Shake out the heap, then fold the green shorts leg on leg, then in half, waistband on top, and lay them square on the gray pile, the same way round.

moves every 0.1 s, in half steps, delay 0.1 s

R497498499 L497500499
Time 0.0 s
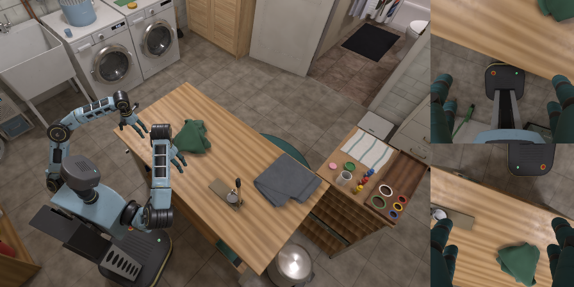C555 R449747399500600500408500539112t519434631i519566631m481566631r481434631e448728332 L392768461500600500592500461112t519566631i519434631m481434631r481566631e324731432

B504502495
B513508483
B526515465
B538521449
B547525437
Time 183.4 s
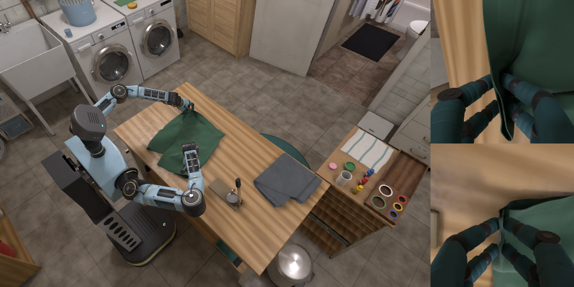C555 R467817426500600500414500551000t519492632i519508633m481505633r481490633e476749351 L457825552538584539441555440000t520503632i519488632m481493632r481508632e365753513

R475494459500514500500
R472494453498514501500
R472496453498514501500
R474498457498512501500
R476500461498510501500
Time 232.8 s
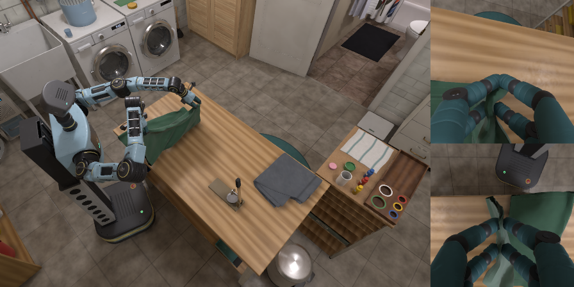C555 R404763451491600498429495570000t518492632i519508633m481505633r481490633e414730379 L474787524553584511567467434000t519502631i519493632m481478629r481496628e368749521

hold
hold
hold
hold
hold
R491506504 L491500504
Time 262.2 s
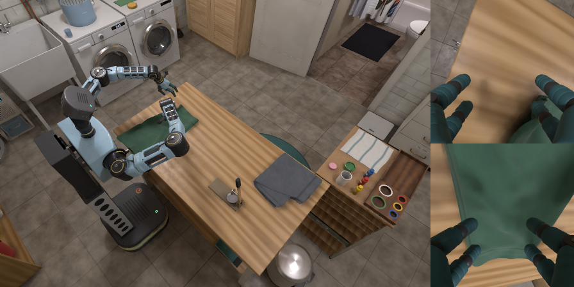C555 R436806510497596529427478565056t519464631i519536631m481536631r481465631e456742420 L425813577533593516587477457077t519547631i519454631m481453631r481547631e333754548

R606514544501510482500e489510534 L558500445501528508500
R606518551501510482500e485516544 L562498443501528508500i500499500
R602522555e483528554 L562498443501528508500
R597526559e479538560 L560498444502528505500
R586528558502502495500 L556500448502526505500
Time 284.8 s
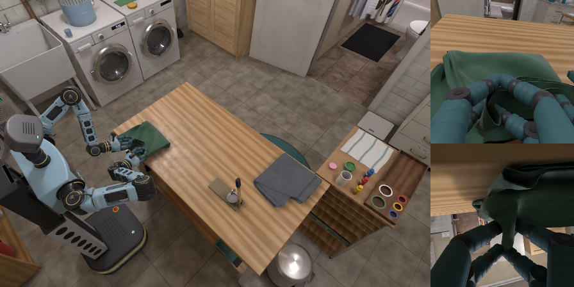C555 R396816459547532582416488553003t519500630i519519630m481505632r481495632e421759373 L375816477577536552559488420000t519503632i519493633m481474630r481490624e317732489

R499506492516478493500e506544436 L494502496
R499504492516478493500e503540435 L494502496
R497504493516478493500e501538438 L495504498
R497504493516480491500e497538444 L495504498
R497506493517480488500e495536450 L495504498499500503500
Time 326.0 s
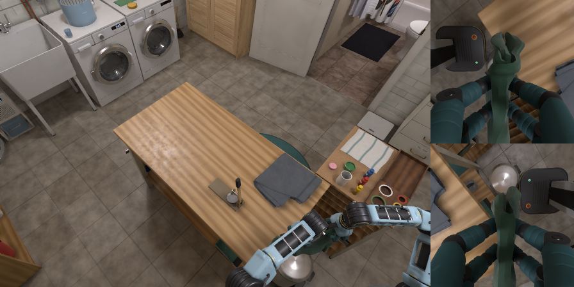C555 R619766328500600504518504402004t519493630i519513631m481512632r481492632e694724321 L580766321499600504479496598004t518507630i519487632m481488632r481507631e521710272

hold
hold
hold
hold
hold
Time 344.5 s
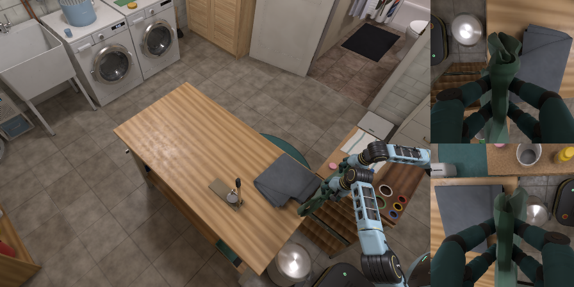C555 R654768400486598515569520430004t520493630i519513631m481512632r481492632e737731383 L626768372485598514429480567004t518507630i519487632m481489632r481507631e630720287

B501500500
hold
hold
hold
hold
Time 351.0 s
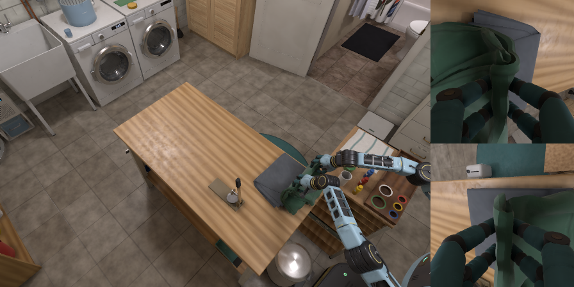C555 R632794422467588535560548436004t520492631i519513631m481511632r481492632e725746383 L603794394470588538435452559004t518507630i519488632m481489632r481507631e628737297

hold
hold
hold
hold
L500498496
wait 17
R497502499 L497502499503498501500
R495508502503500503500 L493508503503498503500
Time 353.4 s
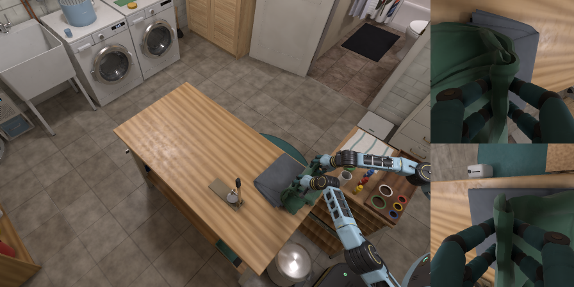C555 R632794422467587535560549436004t520492631i519513631m481511632r481492632e725746383 L603795394470587538435452559004t518507630i519488632m481489632r481508631e627737297

R489518509507498506500 L486518508507498506500
R482526515508498507500 L481526515510500507500
R477534522509498511500 L477532522513500509500
R471538524512500512500 L472536526514498511500
R469542527515500513500 L469540527515498513500e505550520
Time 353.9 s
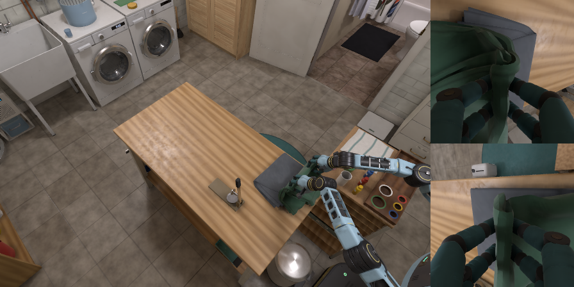C555 R629798424464585538559553439004t520492631i519512631m481511632r481492632e723749382 L600798397467585542437447556004t518507630i519488632m481489632r481508631e628740298

R469542527516500515500 L467542528517498514500
R469542527518500516500 L467542528520498515500
R467540528519500518500 L467542528521498517500e506558519
R468540530520500520500 L467540528521496517500e511566519
R468540530520500520500 L467538528521496517500e516568517
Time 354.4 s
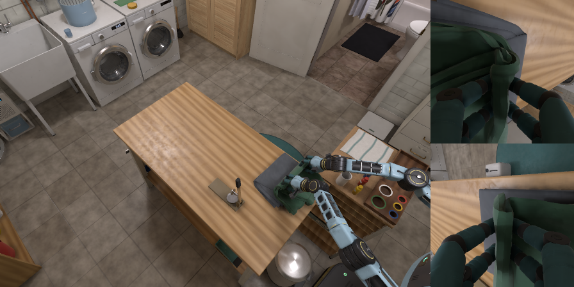C555 R622807431456577546553564444004t520492631i519512631m481511631r481492632e719755380 L593807404459576550441436549004t518507630i519488632m481489632r481508631e629749302

R472534526519500518500 L470536525519496518500e523564521
R474530521516500515500 L475530522516498517500
R481522517514500511500 L481522515513498514500
R487514510511500510500 L487514510510500508500
R494508505 L493508503507500506500
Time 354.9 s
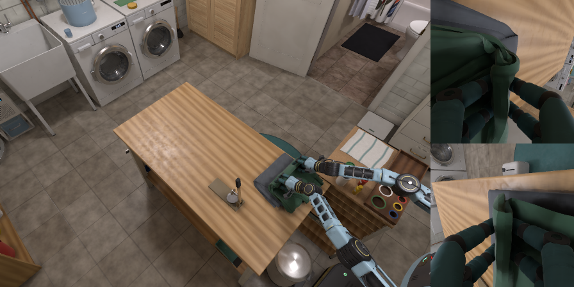C555 R616814437448566554546575452004t520492631i519512631m481511631r481492632e714763377 L586814410450565557448425540003t518507630i519488632m481489632r481508631e632761305

hold
hold
hold
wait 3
R502498499 L501498497503498503500
R500500500503498503500 L499498498
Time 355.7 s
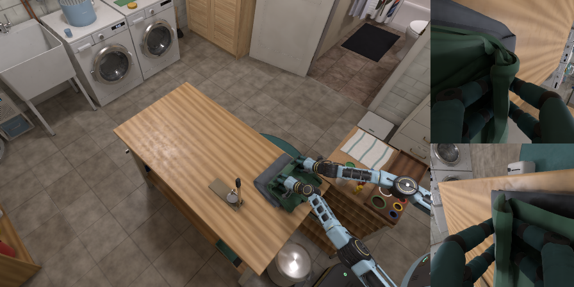C555 R614815438447563556543578454004t520492631i519512630m481511631r481492632e713764376 L585815411449563559450423538003t518507630i519488632m481489631r481508631e634763306

R497500503504498505500 L496500502506498504500
R495500504507500506500 L495500502507500506500
R496500506507500506500 L495500502507500506500
R497500503507500506500 L496500502505500506500
hold
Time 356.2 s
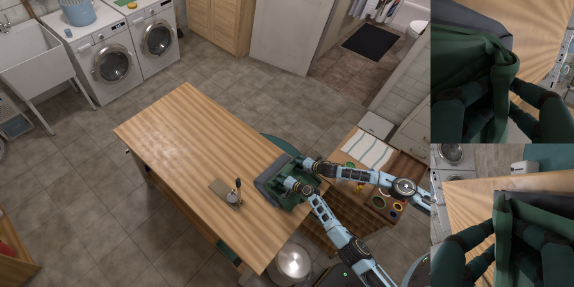C555 R613815439445560558542580456004t520492631i519512630m481511631r481492632e711766375 L584815412447559561451420536003t518508630i519488631m481489631r481508631e636766307

R502498499
hold
L501498493
R503498497
hold
hold
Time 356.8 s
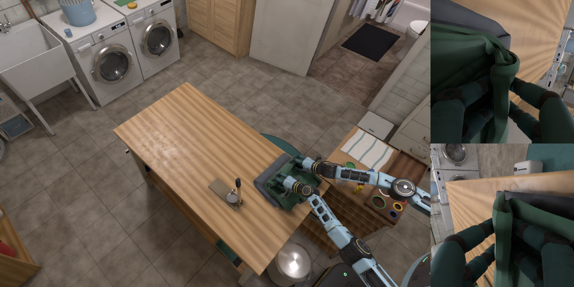C555 R613815440444558559540581458004t520492631i519512630m481511631r481491632e711766374 L584815413446558561453419535003t518508630i519488631m481489631r481508631e638768308

hold
hold
R505498496
hold
hold
R505498496
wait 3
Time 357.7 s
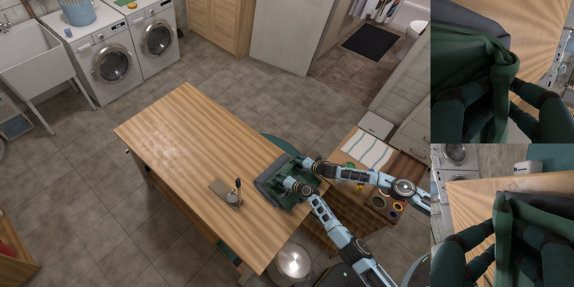C555 R613816440444558559540581458004t520492631i519512630m481511631r481491632e711766374 L583815413446558561453419535003t518508630i519488631m481489631r481508631e638768308

R505498496500500500500t499520488i500469481m500468479r500532478 Lt501481488i500533479m500532479r500470479
Rt499502497i500489494m500489493r500510492 Lt501499497i500513493m500511493r500491494
Rt499479501i500515501m500516500r500482499 Lt501521500i500485499m500484499r500519500
Rt499472500i500525501m500526500r500472499 Lt500526501i500474500m500474500r500528500
Rt500472500i500529501m500529500r500470500 Lt500528500i500470500m500472500r500531500
Rt500486500m500518500r500482500 Lt500514500i500482500m500483500r500518500
Rt500497500i500514499r500494500 Lt500504500m500493500r500507500
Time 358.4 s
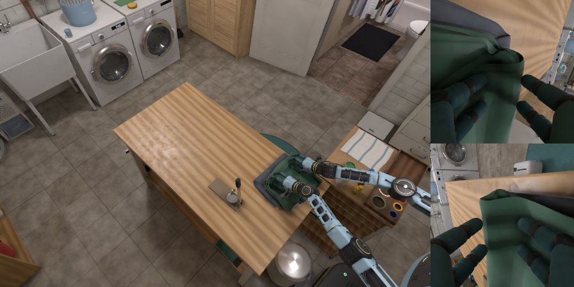C555 R613816440444559559541581458048t519466631i519530631m481530631r481469631e711766375 L583815413446558561453419535047t518533631i519470631m481469631r481531631e638768308

Ri500511499m500506500 Li500492500m500496500r500501500
Ri500510499m500506500 Li500491500r500499500
Rm500506500
R502502495m500507500 L506500493i500490501m500496500
R502500495i500509500 L506498493i500490501
R502496495501500502500m500507500 L506496493503500501500i500489501
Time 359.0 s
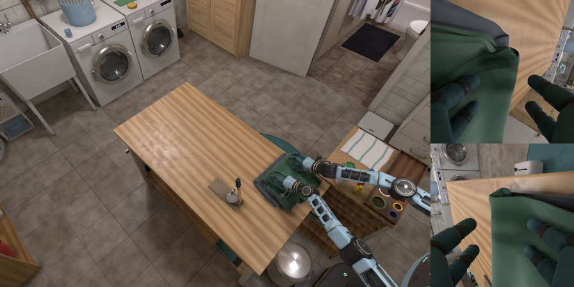C555 R613815440444558559540581458058t519462631i519537630m481535631r481463631e711766374 L583815413446557561453419534055t519537631i519466631m481464631r481538631e638767308

R502494495502500504500i500509501 L504492494i500489500
R502490495504500505500m500507501 L504490494505498502500i500489500e484490490
R502488495505500506500 L504488494506498504500e482496490
R500486496505500506500i500506500e501490502 L502486495507498506500i500491500
R499486498505500506500i500504500m500503500 L501484497507500506500i500492500m500500501
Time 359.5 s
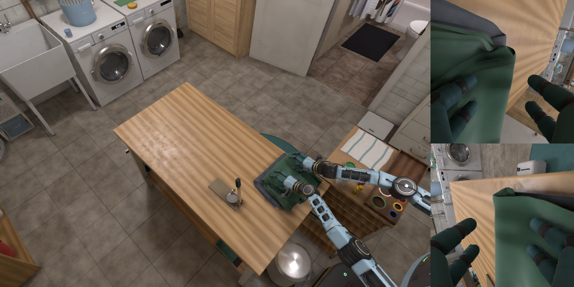C555 R613813440443556560538583459063t519462631i519541631m481540631r481463631e712765375 L583814413445555562454417532059t519537631i519462631m481461631r481537631e635765306

R499486498505500506500i500502500m500501500 L499484498509500505500i500494500m500502500
R499486498507500506500i500500501 L499486498509500505500i500496500
R500486500508500507500i500498500m500497500 L499486498509500505500i500499500
R498486501508500507500i500495500m500496500 L499486498507498506500i500501500
R499484503508500507500i500494500 L497484499507498506500i500505500e502510499
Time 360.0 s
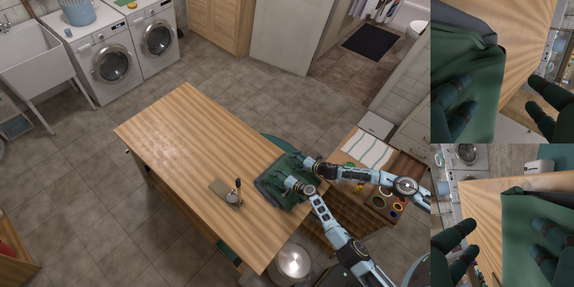C555 R612811441440551562535586463065t519462631i519543632m481541632r481463631e713763376 L583811413442550565457414528065t519537631i519456631m481462631r481537631e633764305

R500482500507500506500m500497500 L497482499507498506500i500506500
R500480500507500506500i500497500 L497480499507500506500i500506500
R500478500505500506500 L497478499507500506500
R500476500505500506500 L497476499507500506500
R500476500505500506500 L497476499509498505500
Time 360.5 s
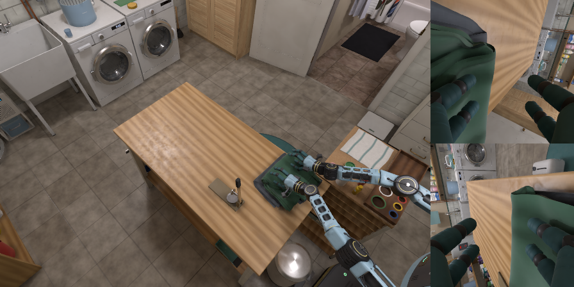C555 R611807442438545565531589467059t519462631i519537631m481537632r481463631e713763376 L582807414440544567460411523059t519537631i519462631m481463631r481537631e632764305

R500476500506500504500 L499476498
R500478500506500504500 L499476498506498504500
R500480500 L498480496
R499484498503500503500 L498484496503500503500
L500488496503500503500
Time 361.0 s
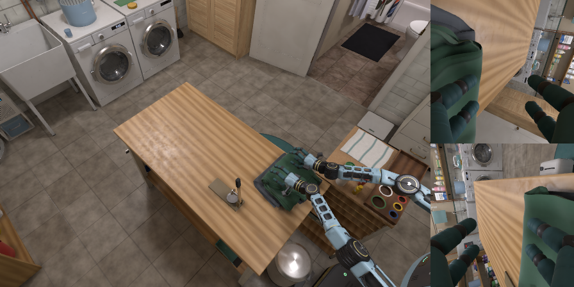C555 R610803443437540566528591471059t519462631i519537631m481537632r481463631e714761377 L581803415438540568462409519058t519537631i519463631m481463631r481537631e632762305

hold
R503496497
hold
hold
hold
hold
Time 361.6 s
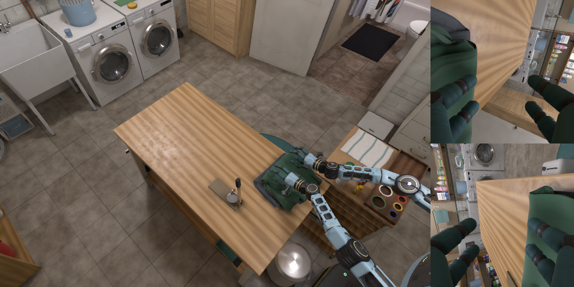C555 R610802443437540566527592471059t519462631i519537631m481537632r481463631e714761377 L581802415438538568463409518058t519537631i519463631m481463631r481537631e632762305

hold
L504498494
L506498493
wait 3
R509490491497500499500t500494500i500506500m500506500r500494500 L506492489497500497500t500506500i500494500m500494500r500506500
R517480484493500494500t500482500i500518500m500518500r500482500 L512482483491500495500t500518500i500482500m500482500r500518500
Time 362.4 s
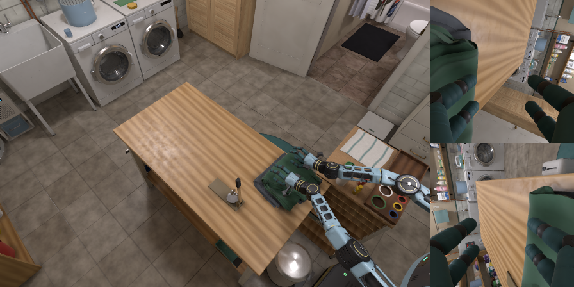C555 R610802443437540566527592471061t519461631i519538631m481538632r481462631e714761377 L581801415438539568463409518060t519538631i519462631m481462631r481538631e631761304

R527466477489500490500t500475500i500525500m500525500r500475500 L519468474486502493500t500525501i500476501m500476501r500524501
R534454469484498485500t500481500i500523499m500523499r500478499 L526456466479502492500t500518500i500478499m500479500r500522500
R544442462480496480500t500488499r500486499 L530444455473502488500t500512499i500486499m500486499r500514499
R550434455476496476500 L535438447467502486500i500493499m500493499r500507499
R554430455472496473500 L534434440464504483500
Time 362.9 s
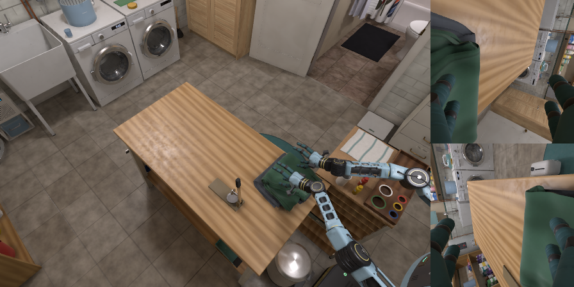C555 R617793437441553561537585462112t519435631i519565631m481565631r481435631e722750382 L586793409441552562458415531112t519565631i519435631m481436631r481565631e625749299

R555430457472496471500i500501500r500499500e533444505 L533432437461504482500
R557432461472496471500e524448500 L529432434463504477500
R556434464472496471500e516458497 L526434431464502474500
R556438468472498471500 L522436428467502471500
R553440467469498470500 L519438426469502470500
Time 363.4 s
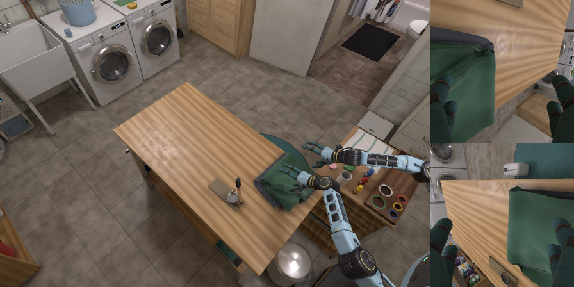C555 R628780429452574548552568448112t519434631i519566631m481566631r481434631e729739383 L591781395451573548448432551112t519566631i519434631m481434631r481566631e621738292

R554442469469500470500 L515440421471502469500
R552444470472500471500 L509444419471500469500
R548452474475500474500 L504448421472500473500
R541460479478500477500 L504456430476500476500
R533470485483500481500 L501466445480500480500
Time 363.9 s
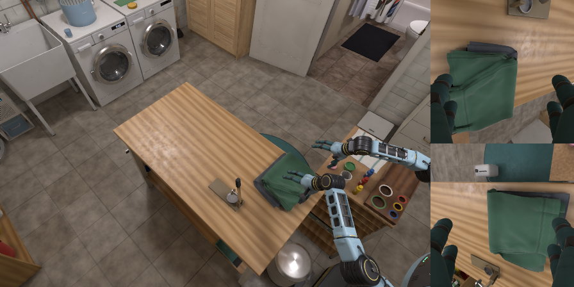C555 R638770424467589532563546437112t519434631i519566631m481566631r481434631e727735380 L593770380467589533437454562112t519566631i519434631m481434631r481566631e619733286

R525478488487500486500 L501476458486500484500
R516486491491500491500 L500486471
L501492484496500495500
hold
hold
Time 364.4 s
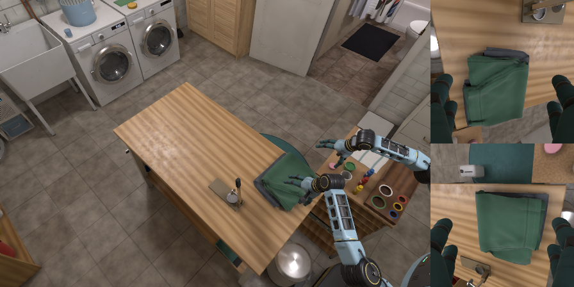C555 R641767422473593526566538435112t519434631i519566631m481566631r481434631e725734378 L593767374474593527434462565112t519566631i519434631m481434631r481566631e619732285

R504500498
hold
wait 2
R503500501 L500500500
hold
L500500500
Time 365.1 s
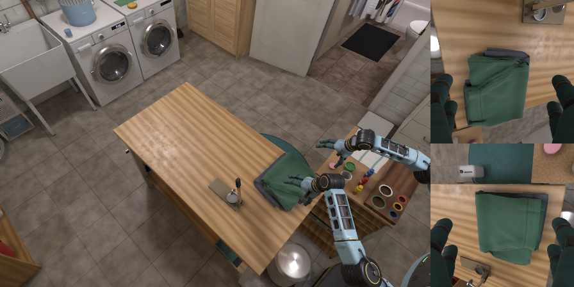C555 R641767423473593526566538435112t519434631i519566631m481566631r481434631e725734378 L593767374474593527434463565112t519566631i519434631m481434631r481566631e619732285

hold
hold
hold
hold
hold
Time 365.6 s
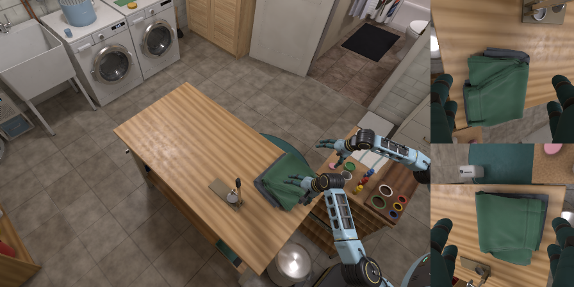C555 R641767423473593526566538435112t519434631i519566631m481566631r481434631e725734378 L593767375474593527434463565112t519566631i519434631m481434631r481566631e619732285

hold
hold
hold
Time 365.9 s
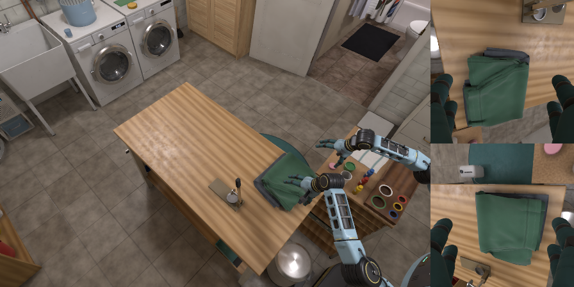C555 R641767423473593526566538435112t519434631i519566631m481566631r481434631e725734378 L593767375474593527434463565112t519566631i519434631m481434631r481566631e619732285

hold
hold
hold
hold
hold
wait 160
done
